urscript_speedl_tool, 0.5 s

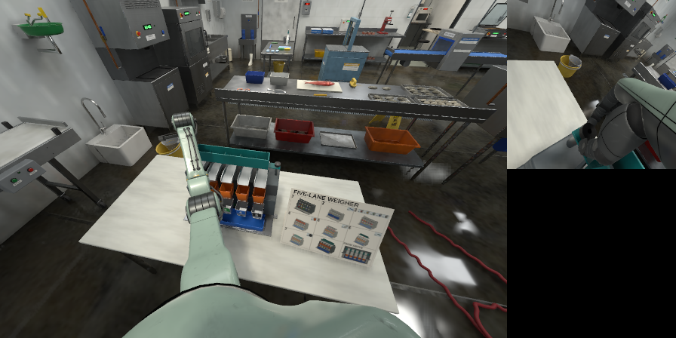R -329 564 692, -1 100 0, -36 -1 93, 12, tips 19 34 149, 21 77 150, 8 53 84, -13 50 75. Base. Head -33 45. Camera 881, 0 71 71, 100 0 0

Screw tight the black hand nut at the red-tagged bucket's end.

speedl(in_tool([0.000, 0.000, 0.000, 0.00, 0.00, 0.00]), a=5)
rq_move(236)
set_thumb([-0.037, 0.010, 0.000])
set_index([0.036, -0.008, 0.000])
set_middle([0.000, 0.000, 0.000])
set_ring([0.000, 0.000, 0.000])
set_base([0.000, 0.000, 0.000])
set_head([0.00, 0.00])
